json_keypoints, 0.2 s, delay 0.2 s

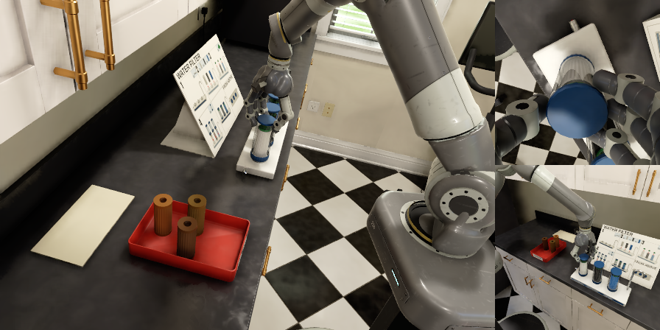R 342 -491 1085, 1 -1 -100, 72 -70 1, 53, tips 0 -39 175, 30 23 178, 0 37 178, -30 20 178. Camera 518 470 1640, -12 -79 -60, -99 4 14
{"arm": {"points": [341.2, -490.5, 1205.3, 316.0, -465.9, 1085.0, 368.1, -516.4, 1085.6], "thumb": [0.0, -38.8, 175.2], "index": [30.3, 23.0, 178.0], "middle": [0.0, 37.0, 177.7], "ring": [-30.3, 20.1, 177.9]}}

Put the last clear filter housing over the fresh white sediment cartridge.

{"arm": {"points": [342.9, -488.7, 1204.0, 344.4, -459.5, 1084.1, 341.5, -517.3, 1083.9], "thumb": [0.0, -10.9, 166.6], "index": [30.3, 8.0, 173.0], "middle": [0.0, 22.3, 174.7], "ring": [-30.3, 4.8, 172.6]}}
